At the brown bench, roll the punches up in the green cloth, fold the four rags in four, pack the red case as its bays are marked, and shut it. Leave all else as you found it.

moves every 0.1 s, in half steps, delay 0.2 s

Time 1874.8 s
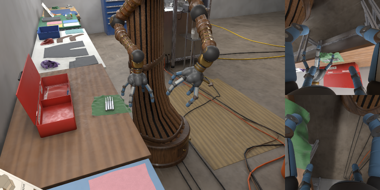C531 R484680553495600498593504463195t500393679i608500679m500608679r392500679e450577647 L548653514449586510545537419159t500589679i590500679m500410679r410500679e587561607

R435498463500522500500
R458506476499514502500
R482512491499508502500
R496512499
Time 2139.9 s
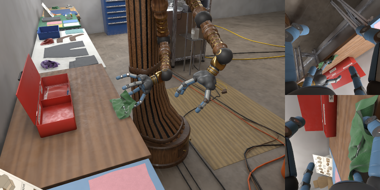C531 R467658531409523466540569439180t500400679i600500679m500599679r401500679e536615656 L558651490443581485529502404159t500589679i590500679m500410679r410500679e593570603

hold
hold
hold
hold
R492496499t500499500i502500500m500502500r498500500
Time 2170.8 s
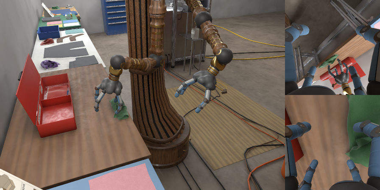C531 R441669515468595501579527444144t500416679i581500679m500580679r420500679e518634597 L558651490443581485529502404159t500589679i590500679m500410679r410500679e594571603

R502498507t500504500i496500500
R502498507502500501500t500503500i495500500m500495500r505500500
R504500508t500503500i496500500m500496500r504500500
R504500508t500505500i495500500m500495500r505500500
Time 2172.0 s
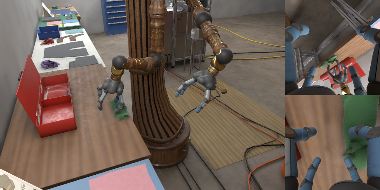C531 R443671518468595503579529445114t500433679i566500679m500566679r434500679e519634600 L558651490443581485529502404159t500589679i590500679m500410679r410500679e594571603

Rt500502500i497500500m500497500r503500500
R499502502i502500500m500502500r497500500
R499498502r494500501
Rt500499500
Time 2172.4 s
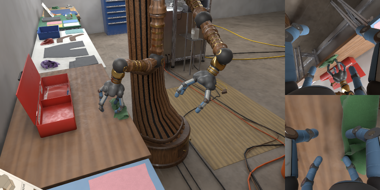C531 R443674518467594507578531446102t500438678i559500678m500559678r441500678e519634599 L558651490443581485529502404159t500589679i590500679m500410679r410500679e594571603

hold
hold
R499502502
R499506502502500501500
R499508502504500501500
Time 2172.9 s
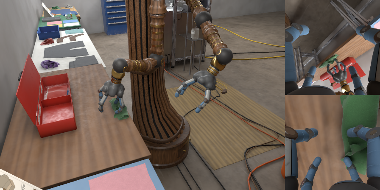C531 R443674518467594507578531446107t500436679i563500679m500563678r436500679e519634599 L558651490443581485529502404159t500589679i590500679m500410679r410500679e594571603

R499508502504500501500
R499508502504500501500
R499506502t500497500i503500500m500503500r498500500
R497502501
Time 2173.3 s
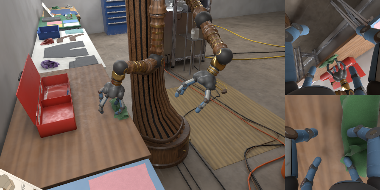C531 R443676518467594509578533447107t500436679i563500679m500563678r436500679e518634599 L558651490443581485529502404159t500589679i590500679m500410679r410500679e594571603

R496502499i504501501m501505501r497500500
R494502498t500497500i506501501m501508501r496500500
R494500498t500498500i506501501m500508501r497500500
R496502499498498499500t500496500i508501500m500512501r495500500
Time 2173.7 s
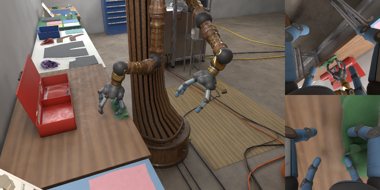C531 R443676517467594510578533447110t500434679i566499679m500564678r434500679e518634598 L558651490443581485529502404159t500589679i590500679m500410679r410500679e594571603

R496502499t500498500r498500500
R496502499t500495500i510500500m499514500r495500500
R496502499497500501500t500498500i506500500m498512500r498500500
R496502499t500494500i508500500m498516500r494500500
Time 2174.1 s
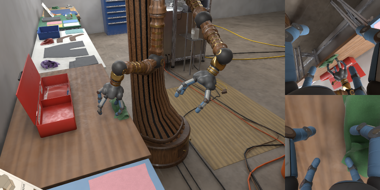C531 R442676516467594509579532448119t500430679i572500679m501568679r430500679e518634597 L558651490443581485529502404159t500589679i590500679m500410679r410500679e594570603

R496502499497498501500t500497500i505500500r497500500
R497502497t500494500i508500500m498517500r494500500
R496502499t500497500i505500500m498514499r497500500
R496502499499500502500t500495500i507500500m498517499r494500500
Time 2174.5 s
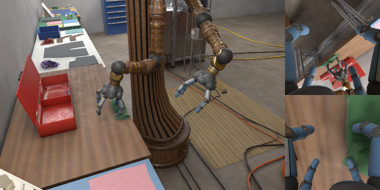C531 R442676515468594507580531448131t500425679i579500679m501576679r425500679e517634596 L558651490443581485529502404159t500589679i590500679m500410679r410500679e594570603

R494502498i504500500r496500500
R495502496499500502500t500495500i506500499m498517499r494500500
R497504497t500497500i501500500m498514499r497500500
R497504497499500502500t500495500m498515498r495500500
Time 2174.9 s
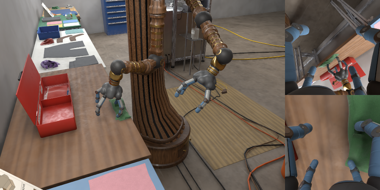C531 R441675514468594506580531449145t500420679i586500679m500584678r420500679e517634595 L558651490443581485529502404159t500589679i590500679m500410679r410500679e594570603

R497504497t500497500i498500501m498513499r497500500
R496502499499500502500t500495500i502500500m498515498r495500500
R496502499i502500500r496500500
R498504499501500503500m498511499
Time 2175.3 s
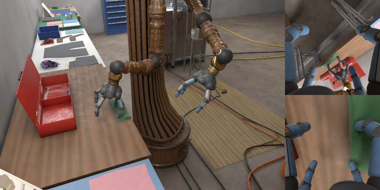C531 R440675513468595505581530449156t500415679i587500679m500591678r415500679e517634595 L558651490443581485529502404159t500589679i590500679m500410679r410500679e594570603

Rm498508499
Rm498506500
R499504502m498505500
R499502502m498504500
R499494502499500504500m498503500
R499484504495500502500m498502499
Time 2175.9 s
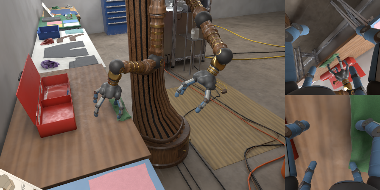C531 R440675513469595504581529449163t500412679i588500679m500594679r412500679e517634594 L558651490443581485529502404159t500589679i590500679m500410679r410500679e594570603

R500474506496502500500m500496500
R499472508494502500500t500502500i497500500m501498500r502500500
R503482514493498497500t500503500m502494501r503500500
R507492522491496495500t500503500i495500500m501493501r504500500
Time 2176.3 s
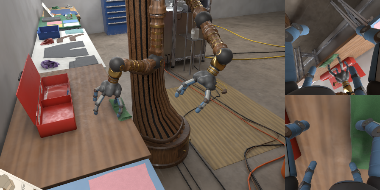C531 R440671513468595502581528448163t500412679i588500679m498594678r412500679e517634595 L558651490443581485529502404159t500589679i590500679m500410679r410500679e594571603

R507498526491498495500t500502500m501494500r504500500
R507498528491498495500t500502500i495500500m500494500r504500500e516498525
R508498529491496495500i496500500r504500500
R509498527489496494500t500505500i495500500m500495500r504500500
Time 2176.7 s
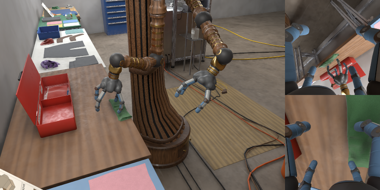C531 R442670517471596495583522448153t500415679i584500679m500588679r416500679e518634601 L558651490443581485529502404159t500589679i590500679m500410679r410500679e594571603

R509498527489498494500t500503500i496500500m500495500r505500500
R507498526492498493500t500505500i495500500m500493500r505500500
R507498526492496493500t500502500i495500500r505500500
R507498526491496495500t500505500i495500500m500495500r505500500
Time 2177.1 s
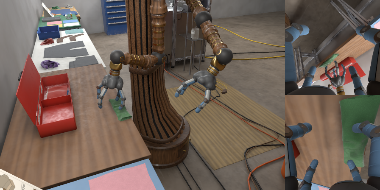C531 R444669522476596488585515449143t500419679i578500679m500582679r421500679e522633608 L558651490443581485529502404159t500589679i590500679m500410679r410500679e594570603

R509498527491496495500t500508500i495500500m500495500r505500500
R509496527489498494500t500505500i495500500m500495500r505500500
R509498527489498494500t500505500i496500500m500495500r505500500
R509498527491496495500t500504500i495500500m500495500r505500500
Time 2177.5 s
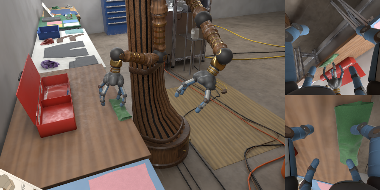C531 R446669527480596481587508451130t500426679i572500679m500575679r427500679e525632614 L558651490443581485529502404159t500589679i590500679m500410679r410500679e594570603

R509498527492496493500t500505500i495500500m500495500r505500500
R507498526492498493500t500505500i495500500m500495500r505500500
R507498526491498495500t500505500i495500500m500495500r505500500e508492531
R507498526489496494500t500505500i495500500m500495500r505500500e506492536
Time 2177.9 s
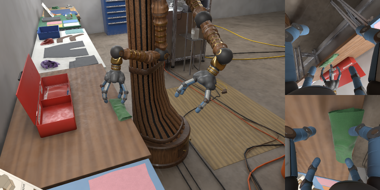C531 R448669532485595474588500452119t500431679i567500679m500570679r433500679e529631620 L558651490443581485529502404159t500589679i590500679m500410679r410500679e594570603

R508498529489496494500t500505500i495500500m500495500r505500500
R509498527491496495500t500505500i495500500m500495500r505500500
R509498527491496495500t500505500i496500500m500495500r505500500
R507498526490498492500t500505500i495500500m500495500r505500500e507488528
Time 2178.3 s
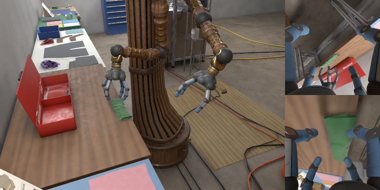C531 R450668536489594468589494454108t500437679i562500679m500565679r437500679e531629628 L558651490443581485529502404159t500589679i590500679m500410679r410500679e594570603

R507498526490498492500t500505500i495500500m500495500r505500500
R508498524491496495500m500495500
R504498517i497500499m500497499r504500499
R500498506498500499500t500506499i491500498m500491498r509500498
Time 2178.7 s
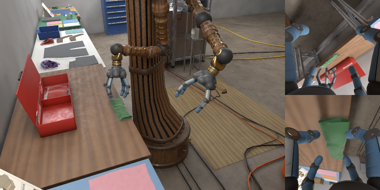C531 R453668542495592461589486457095t500444679i556500679m500558679r444500679e534626634 L558651490443581485529502404159t500589679i590500679m500410679r410500679e593570603

Rt500501500i500500501m500498500r500500499
R499500502i502500501r498500501
R501500503t500500501i502500501m500500501r498500501
R507502498507502505500
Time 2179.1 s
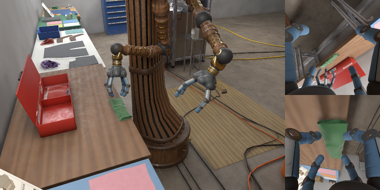C531 R453668543496591459590485458086t500447678i552500679m500553678r448500678e535625636 L558651490443581485529502404159t500589679i590500679m500410679r410500679e593570603

R514504492513502511500t500502500i497500500m500498500r502500500
R518506487516502514500t500503499i496500499m500497499r504500499
R518506487519504513500t500506498i491500498m500492498r509500498
R518506487517504513500t500503500i497500500m500496500r503500500
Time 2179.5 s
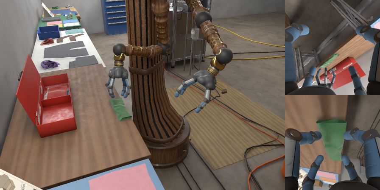C531 R455669542491593465590493456085t500448679i552500679m500552679r448500679e535625637 L558651490443581485529502404159t500589679i590500679m500410679r410500679e593570603

R518506487517502513500t500503499i495500499m500496499r504500499
R517506489516502514500t500500501i500500501m500501501r499500501
R518506487516504514500t500503501i497500501m500497501r503500501
R519508488517504513500m500498501
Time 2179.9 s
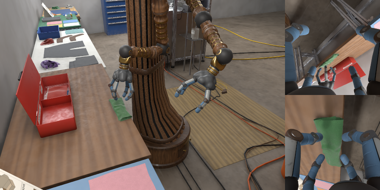C531 R459671539481596478589507454075t500453678i546500678m500547678r453500678e533625637 L558651490443581485529502404159t500589679i590500679m500410679r410500679e593570603

R517508489515502512500t500503500m500497500e491510478
R508512495510502508500t500504499i494500499m500495499r505500499
R501514498t500501500i499500500m500499500r501500500
R497516501i501500500
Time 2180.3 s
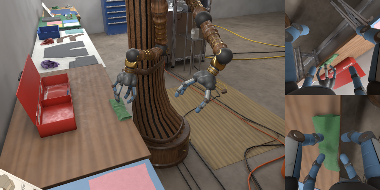C531 R462673536471595489586521454070t500456679i544500679m500545678r456500679e530627635 L558651490443581485529502404159t500589679i590500679m500410679r410500679e594570603

R499518504
R499518504
R497516501
R494510500
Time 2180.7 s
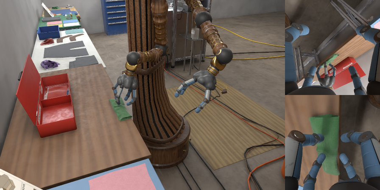C531 R462677536470595491586522453068t500456679i544500679m500544678r457500679e530627634 L558651490443581485529502404159t500589679i590500679m500410679r410500679e594571603

R492502499
R490498498
R488498498
R487498500
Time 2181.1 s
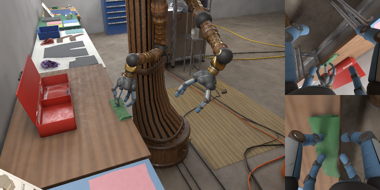C531 R461679536470595490586522454068t500456679i544500679m500544678r457500679e530627634 L558651490443581485529502404159t500589679i590500679m500410679r410500679e594570603

R489498500
R489500500
R490500498
R488500498m500499500
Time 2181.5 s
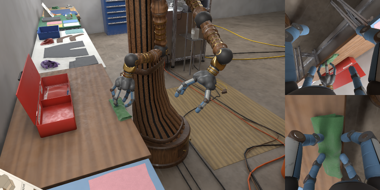C531 R458678535470595490586522453068t500456679i544500679m500544679r457500679e529628632 L558651490443581485529502404159t500589679i590500679m500410679r410500679e594570603

R488498498
R487498500
R487498500
R488498498
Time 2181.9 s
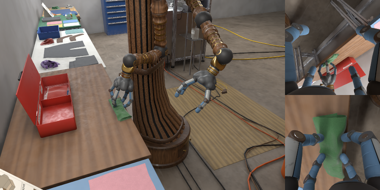C531 R456679534471595490586522454069t500456679i544500679m501545679r457500679e528628630 L558651490443581485529502404159t500589679i590500679m500410679r410500679e594570603

R490500498
R490500498i499499500m499498501
R490498498
R492500499m498498500
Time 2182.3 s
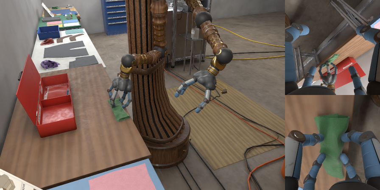C531 R454679533471595490586522454069t500456679i544500679m501545679r457500679e528629628 L558651490443581485529502404159t500589679i590500679m500410679r410500679e594570603

hold
hold
R499498504
R499496504i499499499
R502488505
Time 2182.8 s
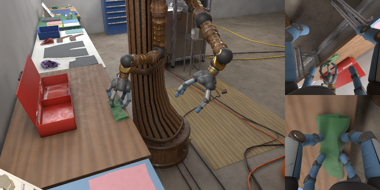C531 R453679533471595490586522454067t500456679i544500679m500543679r457500679e527629627 L558651490443581485529502404159t500589679i590500679m500410679r410500679e594570603

R507480505
R505476504m500500499
R499476502i501501501m501501500
R496476500
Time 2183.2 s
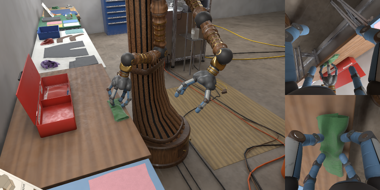C531 R454676533470595490586522453067t500456679i543499678m499543679r457500679e527629628 L558651490443581485529502404159t500589679i590500679m500410679r410500679e594570603

R494478500
R484486496e498506476
R475492493
R469494491
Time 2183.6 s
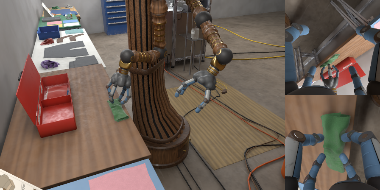C531 R453671533470595490586522453067t500456679i544500679m500543679r457500679e526630626 L558651490443581485529502404159t500589679i590500679m500410679r410500679e594570603

R467496490
R467496492
R469496493
R469496491
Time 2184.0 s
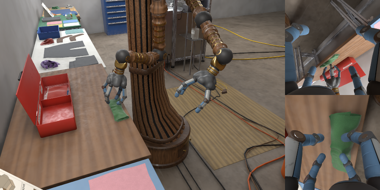C531 R446670530471595490586522453067t500456679i544500679m500544679r457500679e525631620 L558651490443581485529502404159t500589679i590500679m500410679r410500679e594570603

R470496493
R482496496
hold
R499498504
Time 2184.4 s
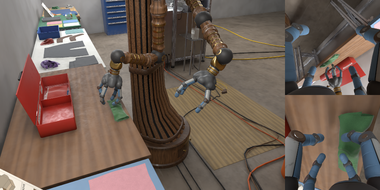C531 R440670528471595490586522454067t500456679i544500679m500544679r457500679e522632614 L558651490443581485529502404159t500589679i590500679m500410679r410500679e594570603

R499498504
hold
R497506501
R496514500
R493516502
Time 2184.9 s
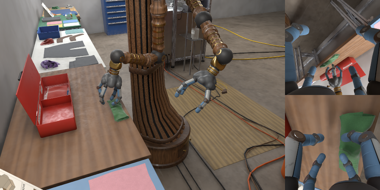C531 R440670528470595490586522453067t500456679i544500679m500544679r457500679e522633613 L558651490443581485529502404159t500589679i590500679m500410679r410500679e594570603

R493516502
R497512501
R499508502
R501508503
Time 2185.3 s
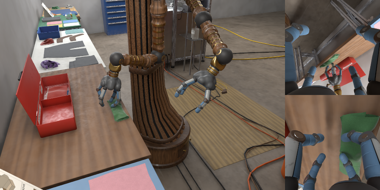C531 R438674528470595490586522453067t500456679i544500679m500544679r457500679e522633613 L558651490443581485529502404159t500589679i590500679m500410679r410500679e594570603

R501508503
R505504504
R508500507
R510500508
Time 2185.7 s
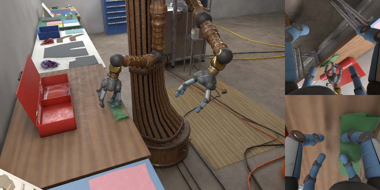C531 R439675528470595490586522453067t500456679i543500679m500543679r457500679e522632614 L558651490443581485529502404159t500589679i590500679m500410679r410500679e594570603

R511500506
R511500506
R511500506
R511500506m501501500
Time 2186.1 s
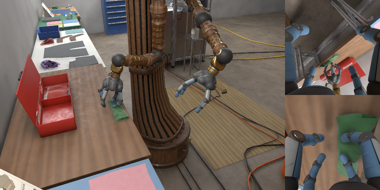C531 R441675529470595490586522453067t500456679i543500679m500543679r457500679e523632616 L558651490443581485529502404159t500589679i590500679m500410679r410500679e594570603

R511500506i502501500
R509500505
R508500507
R510500508m501502500
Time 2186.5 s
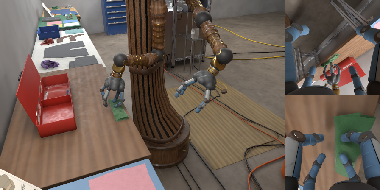C531 R444676529470595490586522453067t500456679i543500679m500543679r457500679e524632619 L558651490443581485529502404159t500589679i590500679m500410679r410500679e594570603

R511498506
R511500506
R510500508i502500501
R510500508m500502501
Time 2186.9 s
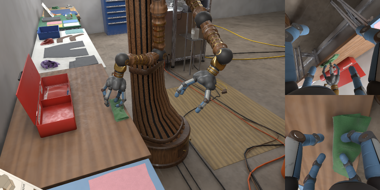C531 R446675530470595490586522453068t500456679i543500678m500544678r457500679e524631621 L558651490443581485529502404159t500589679i590500679m500410679r410500679e594570603

R509500505
R505500504
hold
hold
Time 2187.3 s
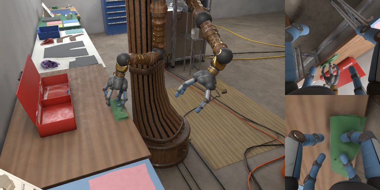C531 R448675531470595490586522453068t500456679i543499679m500544678r457500679e525631623 L558651490443581485529502404159t500589679i590500679m500410679r410500679e594570603

R505500504499500502500e508500501
R511500506499500504500i503501501m501501501
R512502507499500504500i503502501
R512504507499498504500
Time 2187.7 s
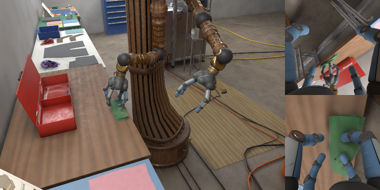C531 R449675531469595490585523453068t500456679i543499679m500544679r457500679e526630623 L558651490443581485529502404159t500589679i590500679m500410679r410500679e594570603

R512504507498498506500m502502501
R512506507498500506500m502503501
R512510507498500506500
R512512507497500507500i505503502m503505502
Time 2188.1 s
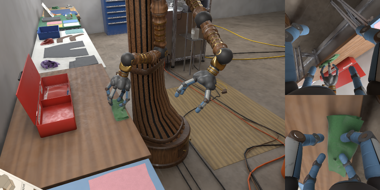C531 R451675532466593489585525454066t500456679i542499678m499542678r457500679e527629627 L558651490443581485529502404159t500589679i590500679m500410679r410500679e594570603

R512514509497500507500
R511514506498500506500i507505503m504507503
R511516506498500506500i509507503m504508503
R511518506497500507500i511508504
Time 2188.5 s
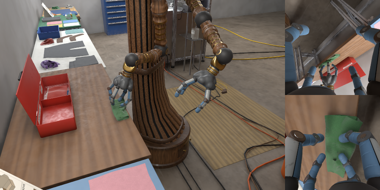C531 R454676533462591487584529453065t500456679i539496677m499541678r457500679e529627632 L558651490443581485529502404159t500589679i590500679m500410679r410500679e593570603

R511514506497500507500i514510505m502505501
R512512507496500505500i517512506
R514510507496500505500i520513506m499499499
R514510507496502505500i523514507m498496499
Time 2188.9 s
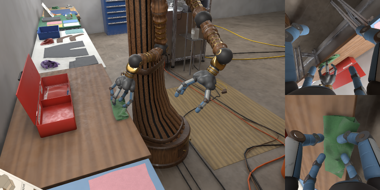C531 R456677534457589486582532453072t500456679i534494675m503548680r457500679e530626636 L558651490443581485529502404159t500589679i590500679m500410679r410500679e593570603

R514510507496502505500i525515507m498496499
R514512507496500505500i527515507
R514516507495500509500i529515507
R518520509494500511500i531514507
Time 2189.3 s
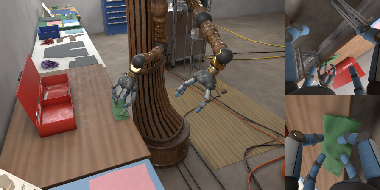C531 R458676535453587485580535452069t500456679i534497675m501545679r457500679e531624640 L558651490443581485529502404159t500589679i590500679m500410679r410500679e593570603

R519526511493500512500i534515507
R517528511493500512500i537515508
R519524511495500509500i540515509e516484525
R519506507493500506500i502497501
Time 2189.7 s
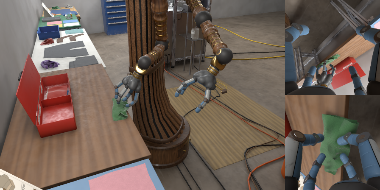C531 R462678536446583483577541452068t500456679i543504678m501544679r457500679e532621646 L558651490443581485529502404159t500589679i590500679m500410679r410500679e593570603

R522498510496500505500i481490497m499500500
R521498512496500505500i477489496
R514498507
hold
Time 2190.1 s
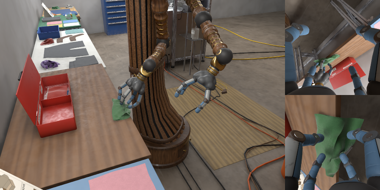C531 R466680537442579481575543450068t500456679i554504681m500544679r457500679e535618651 L558651490443581485529502404159t500589679i590500679m500410679r410500679e593570603

hold
hold
R499500504i499500500
hold
